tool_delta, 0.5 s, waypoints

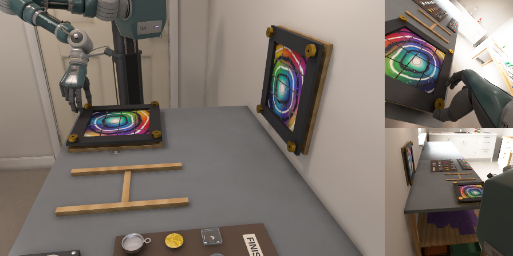R -374 402 936, 0 100 -1, -4 -1 -100, 63, tips 25 0 124, 24 78 125, 7 78 125, -10 40 66, -21 39 60. Base. Camera 452, 1 46 89, 100 -2 0

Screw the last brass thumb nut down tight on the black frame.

R497477500500500500483t491516500i500498500m499498500r500500499l500500500 B500500500
